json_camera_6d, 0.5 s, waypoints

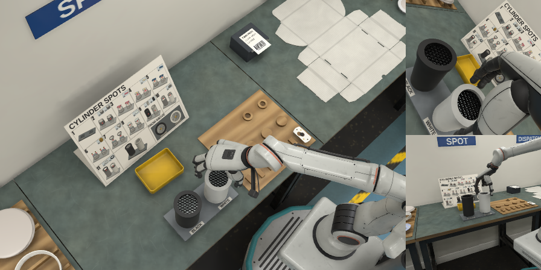R 53 141 1501, -3 44 90, -94 -31 12, 107, tips 21 2 177, 34 130 178, 9 131 178, -14 58 91, -30 55 84. Base. Camera 1566, 4 -45 -89
{"arm": {"position": [0.053, 0.141, 1.501], "rotation": [-0.330, 0.843, -0.425, -0.943, -0.311, 0.116], "gripper": 0.107, "thumb": [0.021, 0.002, 0.177], "index": [0.034, 0.130, 0.178], "middle": [0.009, 0.131, 0.178], "ring": [-0.014, 0.058, 0.091], "little": [-0.030, 0.055, 0.084]}, "base": [0.000, 0.000, 0.000]}

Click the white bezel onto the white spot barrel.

{"arm": {"position": [0.059, 0.127, 1.471], "rotation": [-0.330, 0.843, -0.425, -0.943, -0.311, 0.116], "gripper": 0.107, "thumb": [0.021, 0.002, 0.177], "index": [0.034, 0.131, 0.178], "middle": [0.009, 0.131, 0.178], "ring": [-0.014, 0.058, 0.093], "little": [-0.030, 0.056, 0.084]}, "base": [0.000, 0.000, 0.000]}
